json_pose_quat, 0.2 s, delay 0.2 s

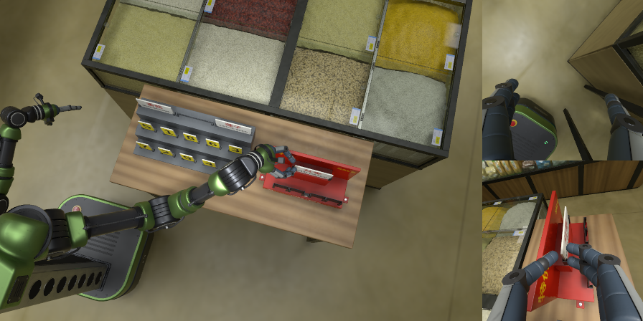R 496 -828 995, 18 -75 -64, -98 -14 -11, 12, tips 0 -15 146, 12 14 147, -12 14 146. L 531 159 661, 28 -1 -96, 59 -78 18, 126, tips 0 75 145, 12 -74 147, -12 -74 147. Base. Camera 191 -761 2210, 22 8 -97, 27 -96 -1
{"right": {"position": [0.496, -0.828, 0.995], "rotation": [0.238, 0.668, -0.611, 0.352], "gripper": 0.012, "thumb": [0.000, -0.015, 0.146], "index": [0.012, 0.014, 0.147], "middle": [-0.012, 0.014, 0.146]}, "left": {"position": [0.531, 0.159, 0.661], "rotation": [0.049, 0.935, 0.325, 0.131], "gripper": 0.126, "thumb": [0.000, 0.075, 0.145], "index": [0.012, -0.074, 0.147], "middle": [-0.012, -0.074, 0.147]}, "base": [0.000, 0.000, 0.000]}

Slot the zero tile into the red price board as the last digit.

{"right": {"position": [0.471, -0.750, 0.978], "rotation": [0.254, 0.662, -0.620, 0.337], "gripper": 0.013, "index": [0.012, 0.014, 0.146]}}
